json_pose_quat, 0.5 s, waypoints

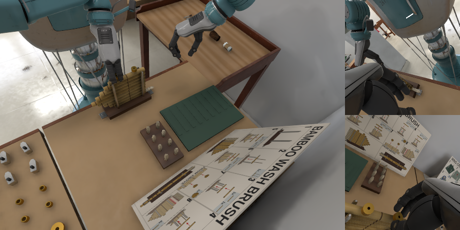R 394 -18 159, 0 0 -100, 91 -42 0, 15, tips 14 32 124, 25 62 125, 6 62 124. L 445 199 183, 0 1 -100, 50 87 0, 24, tips 15 -28 124, 24 -66 125, 6 -66 125. Base. Camera 802 -163 586, -39 39 -84, 60 80 9
{"right": {"position": [0.394, -0.018, 0.159], "rotation": [0.001, 0.844, 0.537, -0.001], "gripper": 0.015, "thumb": [0.014, 0.032, 0.124], "index": [0.025, 0.062, 0.125], "middle": [0.006, 0.062, 0.124]}, "left": {"position": [0.445, 0.199, 0.183], "rotation": [0.002, -0.260, -0.966, -0.002], "gripper": 0.024, "thumb": [0.015, -0.028, 0.124], "index": [0.024, -0.066, 0.125], "middle": [0.006, -0.066, 0.125]}, "base": [0.000, 0.000, 0.000]}

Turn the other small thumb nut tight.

{"right": {"position": [0.394, -0.019, 0.159], "rotation": [0.002, 0.680, 0.733, -0.002], "gripper": 0.016, "thumb": [0.015, 0.032, 0.124]}}
